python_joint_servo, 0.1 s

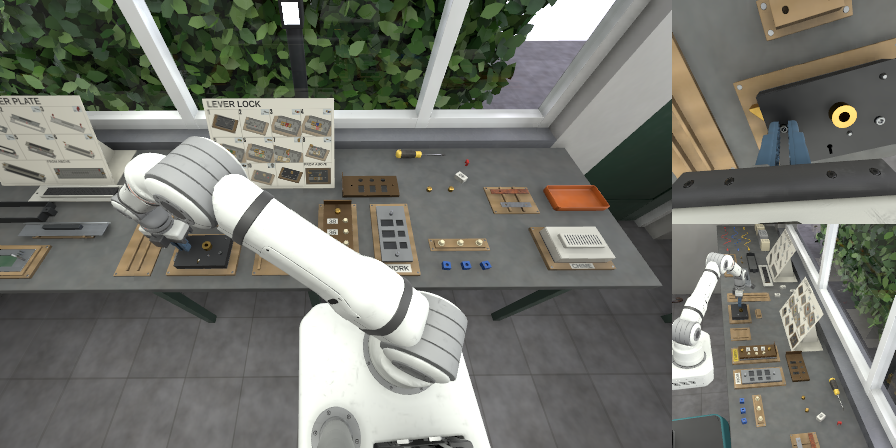R joints -60 57 73 0 50 74, 390 578 49, 0 1 -100, -23 -97 -1, 10. Torso joints 545. Base. Camera -7 145 742, 54 -4 -84, -7 -100 0
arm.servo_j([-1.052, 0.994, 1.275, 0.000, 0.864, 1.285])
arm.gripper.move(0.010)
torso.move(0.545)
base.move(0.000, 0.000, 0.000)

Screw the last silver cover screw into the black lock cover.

arm.servo_j([-1.050, 0.996, 1.271, 0.007, 0.869, 1.723])
arm.gripper.move(0.000)
